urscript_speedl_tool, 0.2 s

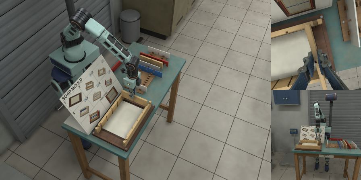R -25 1283 1067, -1 100 2, 48 -2 88, 11. Base. Camera 1395, -1 76 65, 100 1 0

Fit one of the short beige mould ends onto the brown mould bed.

speedl(in_tool([0.000, 0.003, 0.083, 0.00, 0.00, 0.00]), a=5)
rq_move(255)
set_base([0.000, 0.000, 0.00])
